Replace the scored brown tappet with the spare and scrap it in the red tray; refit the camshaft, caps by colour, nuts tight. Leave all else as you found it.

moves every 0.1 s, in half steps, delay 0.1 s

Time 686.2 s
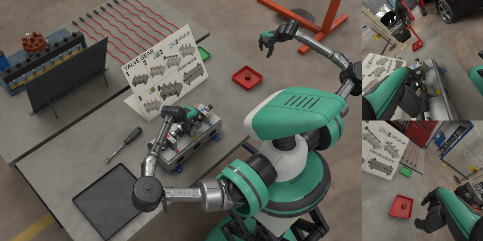C553 R588786565500600500457500590023t515521625i515573625m506544574r490540566l479539559e670772511 L500811477500600499462499408007t518469607i518437608m506456573r490460564l479461559e465763375

L501498498502404501500r500500502
L501500498500404500500
L501498498499400502500
L501498498499394502500e509450572
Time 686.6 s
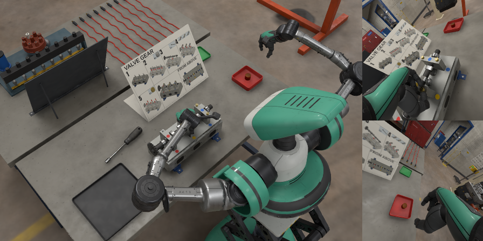C553 R588786565500600500457500590023t515521625i515573625m506544574r490540566l479539559e670772511 L500811476501600499522499403007t518469607i518437608m506457574r490460566l479461559e466759375

L500498500501388503500
L500498500500386504500e524450612
L503500499499386504500
L503498499499386504500e540466611
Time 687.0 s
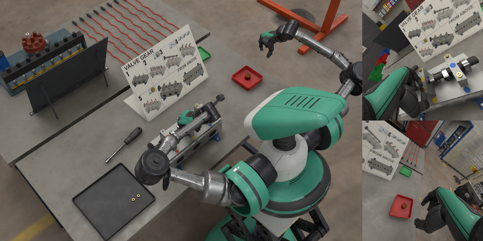C553 R588787565500600500457500590023t515521625i515573625m506544574r490540566l479539559e670772511 L501811476501600500591499459007t518469607i518437608m506457574r490460566l479461559e471748399

L504498500499386504500t500497500i501503500e556450600
L505500498497386503500t500495500i501505500e575428584
L503498497497386501500e587424569
L503496499499386502500i500505500e579444557
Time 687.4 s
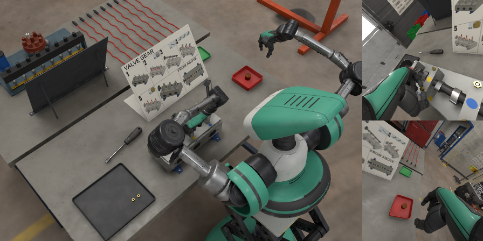C553 R588786565500600500457500590023t515521625i515573625m506544574r490540566l479539559e670772511 L502811476501600500592499540001t518465607i519441608m506456574r490460566l479461559e485735417

L501496503501396503500t500503500i500505500
L499496502499438502500t500502499i500501499e521498525
L498500499t500498498i501504497m500500498r500499498l500500498
L500498500500498500500t500494497i501506496m500500497r500500497l501500497
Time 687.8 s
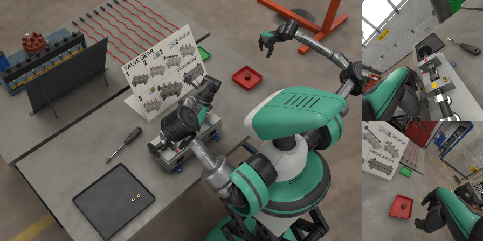C553 R587787565500600500457500590023t515521625i515573625m506544574r490540566l479539559e670772511 L502811476500600500562500579002t518466606i519443608m506456574r490460565l479461559e491733423

Lt501494497m500500497r500500497
L500498500500510500500t501493497i501507496m500500497r500500497l501499497
L498498499500550500500t500495498i501507497m500500497r500500497
L498498499500592500500t500498499i501504498m500500497r500500497l500500498
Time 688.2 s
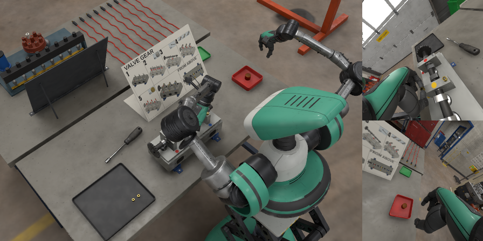C553 R588786565500600500457500590023t515521625i515573625m506544574r490540566l479539559e670772511 L502811476500600500567500574000t518464605i518443607m506456570r490460562l479460556e491732423

L496498499500610500500m500500497r500500497l500500498e479482443
L496498499500612500500t500497499i501504498m500500497l500500498
L497498501500612500500i501505497m500500497r500499498l500499498e462496418
L497498501501612498500t501495498i501506497m500500497
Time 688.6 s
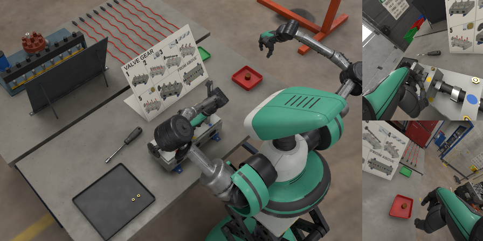C553 R588786565500600500457500590023t515521625i515573625m506544574r490540566l479539559e670772511 L501811476500600500600500492000t518465606i519443608m507456566r490460558l479460553e484730407

L497498501503612499500t501494497i501507496r500499498l500499499e451526396
L499498502502612501500m500499498r500499499l500499499
L501498503500612500500l500499499
L501498503501610498500t500493497i502508496r499499499e455582404
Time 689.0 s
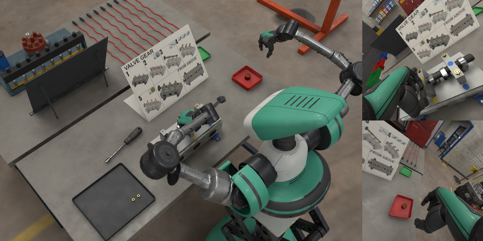C553 R587786565500600500457500590023t515521625i515573625m506544574r490540566l479539559e670772511 L501811476500600499561500421000t518464606i519444608m507455563r490458557l478458551e474739386

L501498503503602499500r499499499
L499498502503594499500
L501498503502590501500
L501498503502588501500
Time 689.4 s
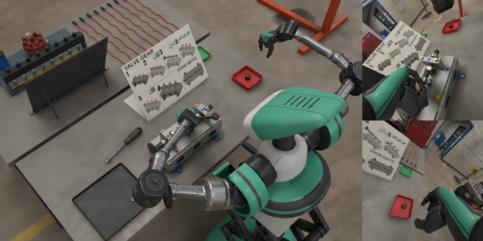C553 R588786565500600500457500590023t515521625i515573625m506544574r490540566l479539559e670772511 L500811477500600500494500400000t517464606i520445608m507455563r490458556l478458551e468752374

L501498503500588500500e481558512
L501498503500594500500e477570534
L502500501501600498500
L504500501500608500500
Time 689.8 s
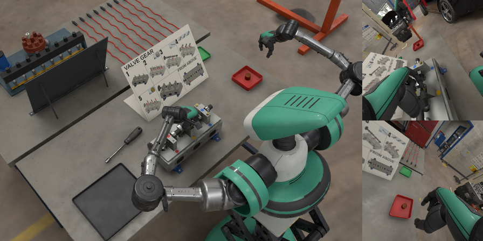C553 R588787565500600500457500590023t515521625i515573625m506544574r490540566l479539559e670772511 L501811477500600500432500427000t517464606i520445608m507455563r490458556l478458551e465764380

L504498500500612500500e497512587
L504498500500614500500
L504498500500614500500t501494497r500499500e513502603
L503500499497614501500t501497499i500503498
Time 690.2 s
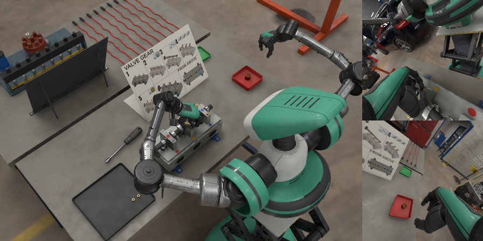C553 R587786565500600500457500590023t515521625i515573625m506544574r490540566l479539559e670772511 L501811477501600502400501500000t518464606i520445608m507455563r490458556l478458551e465766399

L503498497497612503500t500501500i500499500r500501500e527498598
L503498497497578501500i500499500r500501500
L501500498497530501500t499502500i500498500
L498500499499470504500t499502501i500498500
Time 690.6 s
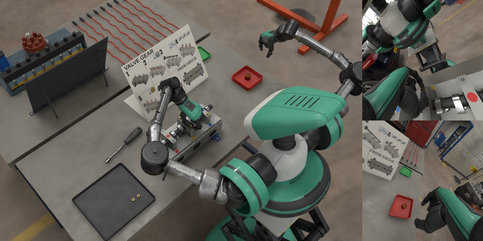C553 R588787566500600500457500590023t515521625i515573625m506544574r490540566l479539559e670772511 L502811477501600501415501552002t518466606i520443609m507455563r490458556l478458551e469767412

L498500499499420504500t500505501i500495500m500500501e481494437
L496500499499394502500i499495499m500501505r500502503l500500503
L496498499500386500500t500501499m500500506r500501506l501502505e480496399
L496500499500386500500i499498499m500500506r500501505l501503504
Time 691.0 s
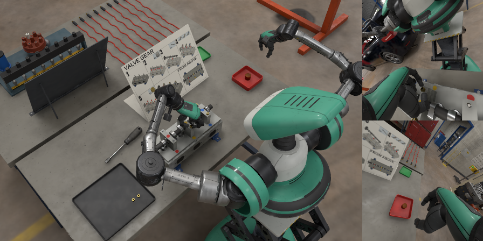C553 R588786565500600500457500590023t515521625i515573625m506544574r490540566l479539559e670772511 L501811477499600500401499486009t518471607i519437608m507456567r490460559l478459554e465766396

L498498499500386500500m500500506l501502504e497484401
L499498497500390500500i499500500m500501505r500500502l500501504
L500498496501396498500r500500502l500500503
L501500496503402499500r500500502
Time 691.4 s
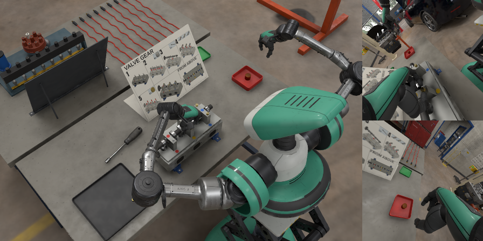C553 R588786565500600500457500590023t515521625i515573625m506544574r490540566l479539559e670772511 L500811477500600499442499419008t517470606i518437608m507457574r490460563l478461559e465763378

L501500498502406501500r500500502e510476467
L500500500499408502500r500500502
L499500497499408502500
L501498498499408502500e506462530
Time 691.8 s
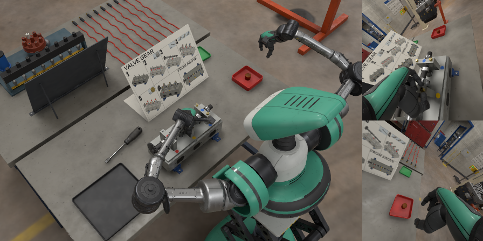C553 R588786565500600500457500590023t515521625i515573625m506544574r490540566l479539559e670772511 L500811477500600499498499400008t517470606i518437608m507457574r490460565l478461559e466759374

L501498498499402502500
L501500498499392502500e514444582
L501500498499386504500
L501498498499386504500
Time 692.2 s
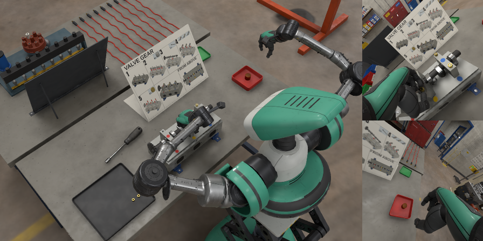C553 R588786565500600500457500590023t515521625i515573625m506544574r490540566l479539559e670772511 L501811476502600500574499433008t517470606i518437608m507457574r490460566l479461559e469748390

L503498499499386504500e538462615
L503500499497386503500
L503500497497386503500t500495500i500505500e556464596
L503500497497388503500e576440577
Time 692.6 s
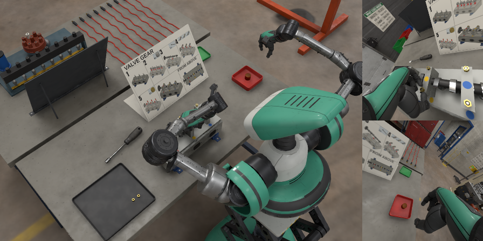C553 R588786565500600500457500590023t515521625i515573625m506544574r490540566l479539559e670772511 L501811476501600501600499500007t517469606i518437608m507457574r490460566l479461559e475743407

L503498499497386503500i500505500e582438565
L504496501499386502500t500501500i500505500e565464554
L502496501500416500500t500503500
L500498500498462499500t500501499i500502499
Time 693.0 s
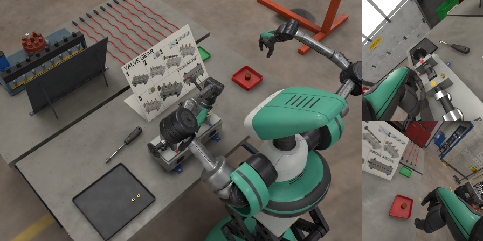C553 R588786566500600500457500590023t515521625i515573625m506544574r490540566l479539559e670772511 L502811476500600501565499576002t517467606i518442609m507457574r490460566l479461559e491733422

Lt501497498i501504497m500500498r500500498l500500498
Lt501493497i501506496m500500497r500500497l501500497
L503498499500500500500i501506496m500500497r500500497
Lt500496499i501506498m500500497r500500497l501499497
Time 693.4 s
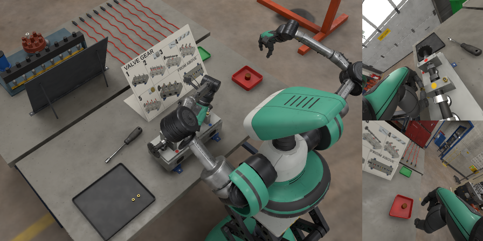C553 R588786565500600500457500590023t515521625i515573625m506544574r490540566l479539559e670772511 L502811476500600500562500579000t518465605i519443608m507457571r490460563l479461557e491733423

L500498500500510500500t500495498i501507497m500500497r500500497
L500498500500552500500t500496498i501506497m500500497r500500497l500500498e498486482
L498500499500592500500t500499499i501503498m500500497r500499497l500500498
L498498499500610500500t500499500i501504498m500500497l500499498
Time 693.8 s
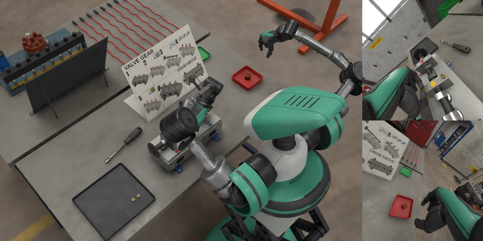C553 R588786566500600500457500590023t515521625i515573625m506544574r490540566l479539559e670772511 L502811476500600500585500552000t518465605i519444608m507457567r490460559l479460554e490731419

L498498499500612500500t500497499m500500497r500499498l500499498e471488429
L497498501502614501500i501505497m500499498r500499498
L497498501502614501500t500495498i501506496m500499498l500499499e456510407
L497498501500614500500i501507496r500499499l500499499
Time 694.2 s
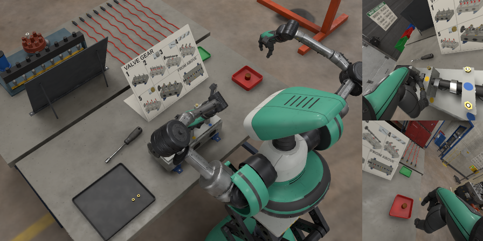C553 R588786566500600500457500590023t515521625i515573625m506544574r490540566l479539559e670772511 L501811476500600500596500472000t518465606i519444608m507456564r490459557l478459552e481731402

L499498502500612500500t500494497m500499499r499499499e452540394
L499498502501612498500t501494497r499499499
L499498502503610499500t501493497i502508495e464562401
L499498502503602499500
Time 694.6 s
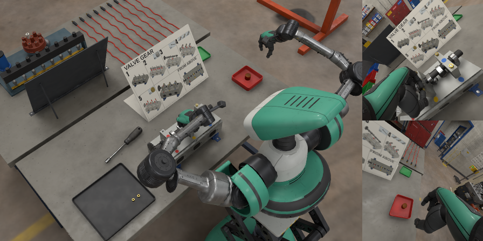C553 R587786565500600500457500590023t515521625i515573625m506544574r490540566l479539559e670772511 L500811476500600499544500410000t518464605i519444608m507455563r490458556l478458551e472742381

L501498503503592499500
L503498503501586498500
L503498503501586498500e478564490
L503498503503588499500e474578505
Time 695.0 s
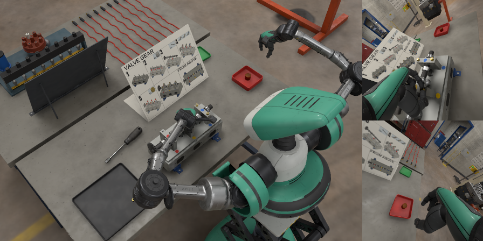C553 R587786565500600500457500590023t515521625i515573625m506544574r490540566l479539559e670772511 L501811477500600499479499402000t517464606i520445608m507455563r490458556l478458551e468753374

L501498503503592499500e477574528
L502498501500598500500
L504498501500606500500
L504498501500612500500
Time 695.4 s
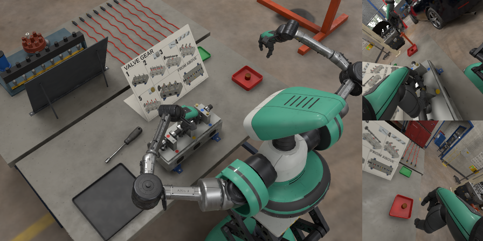C553 R588786565500600500457500590023t515521625i515573625m506544574r490540566l479539559e670772511 L501811477499600500426500432000t518464606i520444608m507455563r490458556l478458551e465764379

L504498500500614500500e504508598
L504498500498614499500i501507496
L504498500497614501500t500497499i500503498e521498604
L503498497499612502500t500501500i499500500
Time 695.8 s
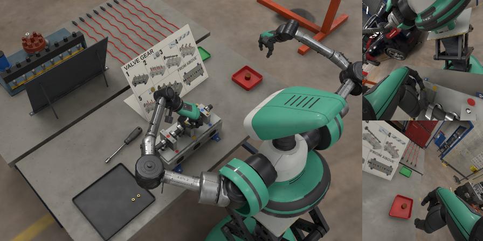C553 R587787565500600500457500590023t515521625i515573625m506544574r490540566l479539559e670772511 L502811477500600501402500520000t518464606i520444608m507455563r490458556l478458551e466767404

L503498499499580502500t500501500i500499500
L503498499497534501500t500502500i500498500
L501500498497476503500t500502501e496494483
L498500499497424501500t500504500i500496499
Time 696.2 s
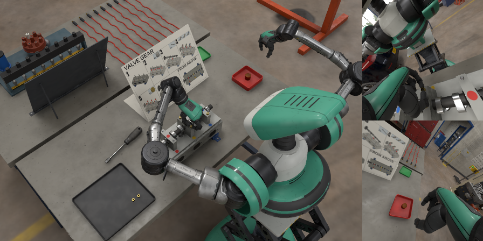C553 R588787566500600500457500590023t515521625i515573625m506544574r490540566l479539559e670772511 L502811477500600500411500545003t518467606i519442608m507455563r490458556l478458551e469767410

L496500500499394502500t500505501i499495499m500501505r500500503l501502502e476494410
L496500499500386500500t500503500m500500506r500501504l500501503
L496498499500386500500t500499500i499498500m500500506r500500505l500502505e487492397
L496498499500386500500m500500505r500500504l500500504
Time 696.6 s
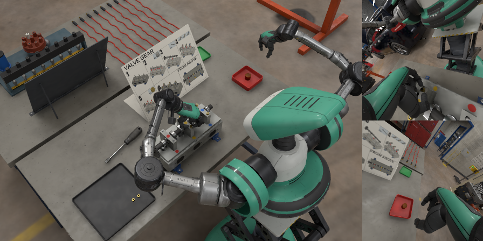C553 R587786565500600500457500590023t515521625i515573625m506544574r490540566l479539559e670772511 L501811477500600500405499467009t518471607i518437608m507455569r490458560l478460554e464766391

L499498497502390501500m499501505r500500503
Re500500500 L499500497502396501500r500500502l501500502e508480426
L499500497502402501500r500500502
L499498497500406500500m500500501
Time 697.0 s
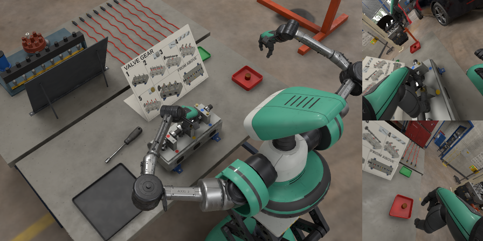C553 R588786565500600500457500590023t515521625i515573625m506544574r490540566l479539559e670772511 L500811477499600500455499411007t518469607i518437608m506456574r490458564l479460558e465762376

L501500498500408500500l500500501
L501500498502408501500r500501501e508470507
L501498498501408503500
L501498498499402502500r500501501l501501501
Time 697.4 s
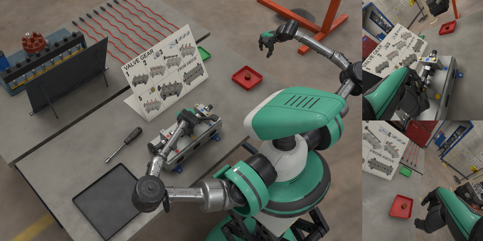C553 R588786565500600500457500590023t515521625i515573625m506544574r490540566l479539559e670772511 L501811476501600500521500402007t518469607i518437608m506456574r490459565l478460559e467756376

L500500500499394502500r500501501e512448581
L500500500499388504500
L501498498499386504500e532446614
L503498499499386504500i499500500
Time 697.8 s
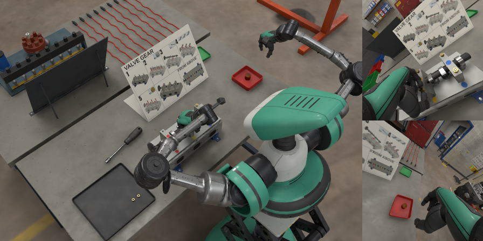C553 R588786565500600500457500590023t515521625i515573625m506544574r490540566l479539559e670772511 L501811476501600500579499439007t518469607i518437608m506456574r490460566l479461560e469749389

L501498498499386504500e543470608
L503500497497386501500t499495500i500505500e558460596
L503500497497386501500t500495500e572444580
L503498499497386503500t500496500i501505500e579444568
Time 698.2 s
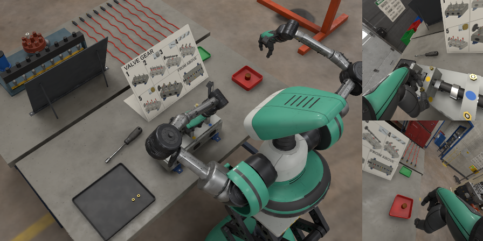C553 R588786565500600500457500590023t515521625i515573625m506544574r490540566l479539559e670772511 L501811476501600501596499528002t517466607i518441607m506456574r490460566l479461560e482737415

L503498499497386501500t500503500i500504501e573458557
L502498501499412502500i500505500
L501498503500456500500t500501499i500501499
Lt501496498i501504497m500500498r500500498l500499498
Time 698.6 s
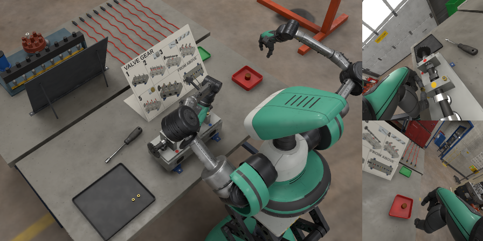C553 R588786566500600500457500590023t515521625i515573625m506544574r490540566l479539559e670772511 L502811476500600501562500579003t517468606i518443608m506456574r490460566l479461560e492732423

Lt501492497i501506496m500500497r500500497l501500497
Lt501494498i501505497m500500497r500500497l501500497
Lm500500497r500500497l501500497
L500498500500508500500t500496498i501506497m500500497r500500497
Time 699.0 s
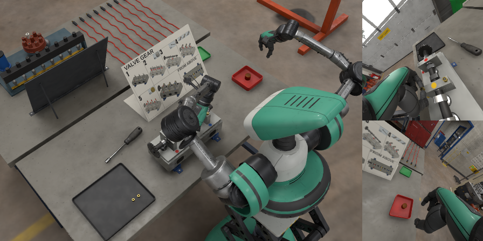C553 R588786565500600500457500590023t515521625i515573625m506544574r490540566l479539559e670772511 L502811476500600500562500579000t518464606i519443608m506456571r490460563l479461557e492733423

L498498499500546500500t500495498i501507497m500500497r500500497l500500498e500486483
L498498499500588500500i501508496m500500497r500500497l500500498
L498498499500610500500t500494497m500500497l500499498
L496498499500612500500m500500497r500499497l500499498e472486432
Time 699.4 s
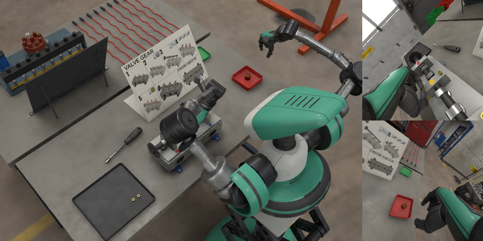C553 R588786565500600500457500590023t515521625i515573625m506544574r490540566l479539559e670772511 L502811476500600500589500545000t518464606i518444608m506456567r490460559l479461554e491730419

L496498500500612500500i502508496m500500497
L497498501500612500500l500499499e457508409
L499498502501612498500t500493497m500499498r500499499l500499499
L499498504501614498500i501508495
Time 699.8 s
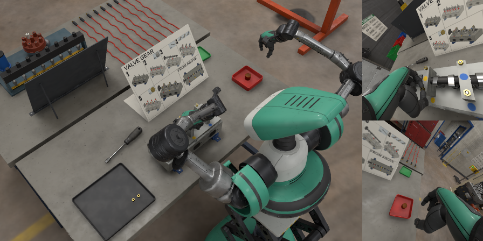C553 R588786565500600500457500590023t515521625i515573625m506544574r490540566l479539559e670772511 L501811476500600500589500455000t517464606i520444608m506456563r490459557l478459552e480732397

L500500504503614499500e442574393
L501498503502612501500t501493497i501509495r499498499l500499499
L501498503502604501500
L501500503500594500500
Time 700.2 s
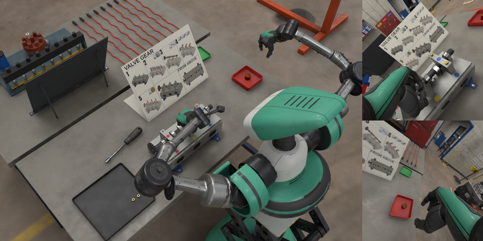C553 R587786565500600500457500590023t515521625i515573625m506544574r490540566l479539559e670772511 L500811477500600500528500404000t517464606i519444608m506455563r490457556l478458551e470747377

L501498503500590500500
L503498503500588500500e484550492
L503498503500588500500e479564511
L504498501500594500500e476572530
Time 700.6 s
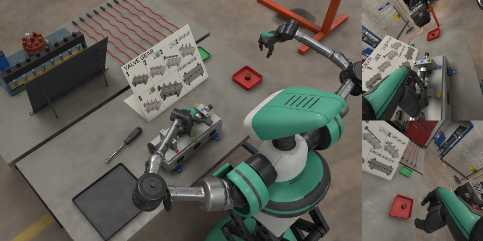C553 R587786565500600500457500590023t515521625i515573625m506544574r490540566l479539559e670772511 L500811477500600500464499407000t517465606i519445609m506455563r489457556l478458550e466758375

L504498501500600500500
L504500500500606500500
L504498500501610498500
L504498500501614498500e504512593
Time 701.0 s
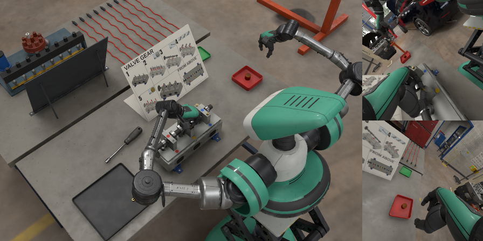C553 R588786566500600500457500590023t515521625i515573625m506544574r490540566l479539559e670772511 L501811477500600500409500458000t518465606i519445609m506455563r489457556l478458550e464767388

L504498500502614501500i502508495
L503498497501614503500t500497499i501504498e520498599
L503498497499612502500t500501500i499500500
L503498497499580502500t500501500i499499500
